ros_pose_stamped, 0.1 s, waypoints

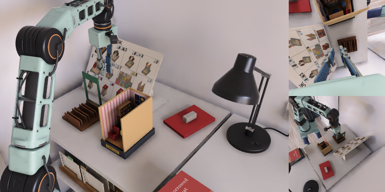R 463 322 245, -1 6 -100, -98 -21 -1, 22. Base. Camera -19 -599 817, 48 67 -57, 80 -60 -3
pose: {position: {x: 0.4630, y: 0.3221, z: 0.2453}, orientation: {x: -0.778, y: 0.627, z: 0.022, w: 0.022}}
gripper: {position: 0.0220}
base: {forward: 0.0000, left: 0.0000, turn_left: 0.000}

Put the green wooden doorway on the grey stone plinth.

pose: {position: {x: 0.4472, y: 0.3841, z: 0.2353}, orientation: {x: -0.779, y: 0.626, z: 0.028, w: 0.026}}
base: {forward: 0.0000, left: 0.0002, turn_left: 0.000}
